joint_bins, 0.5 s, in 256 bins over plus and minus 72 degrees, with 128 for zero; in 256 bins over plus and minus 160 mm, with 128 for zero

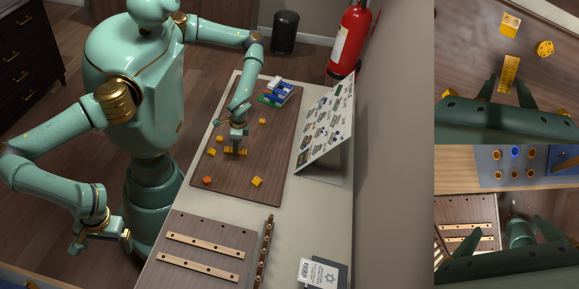R joints 106 131 -95 124 -134 118 -147, 158 -563 225, 0 0 -100, -99 -17 0, 110. L joints 87 21 -115 108 94 -80 123, 369 66 55, 1 1 -100, -12 99 1, 44. Torso joints 362. Base. Camera 546 -927 1091, -18 68 -72, 96 28 2

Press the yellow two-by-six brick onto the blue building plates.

128 128 128 128 128 128 128 255 122 127 126 123 122 131 126 101 128 128 128 128
